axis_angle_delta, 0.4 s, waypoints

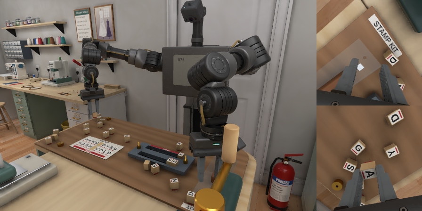R 414 -451 93, 2 -1 -100, 85 -53 3, 23. L 698 204 87, 5 -2 -100, 53 -85 4, 36. Base. Camera 1159 269 433, -86 -40 -30, -41 91 -2

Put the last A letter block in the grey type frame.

right position: 3.8 14.6 0.7; rotation: -0.04 -0.30 0.95 7.3; gripper: 1.9
left position: 0.0 0.0 0.0
base: 0.0 0.0 0.0
